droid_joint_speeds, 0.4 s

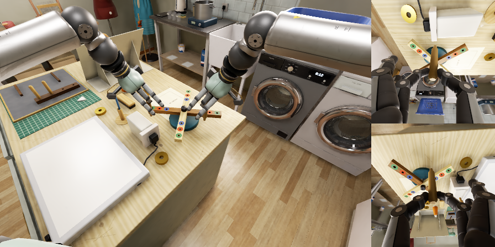R joints 109 21 -102 86 -62 14 14, 638 1 275, 22 34 -91, -83 56 1, 11, tips 0 -16 144, 23 78 145, 0 13 146, -23 78 145. L joints 104 52 -92 95 -73 9 3, 631 242 274, 29 -29 -91, 69 72 -1, 11, tips 0 16 144, 23 -78 145, 0 -13 146, -23 -77 146. Torso joints 933. Base. Head 8 46. Camera 139 12 672, 68 10 -72, 14 -99 0

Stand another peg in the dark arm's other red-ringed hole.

[0.00, 0.00, 0.00, 0.00, 0.00, 0.00, 0.00, 1.00, 0.000, 0.000, 0.000, 0.000, 0.000, 0.000, 0.000, 0.000, 0.000, 0.000, 0.000, 0.000, 0.00, 0.00, 0.00, 0.00, 0.00, 0.00, 0.00, 1.00, 0.000, 0.000, 0.000, 0.000, 0.000, 0.000, 0.000, 0.000, 0.000, 0.000, 0.000, 0.000, 0.000, 0.152, -0.099, -0.050, 0.00, 0.00]
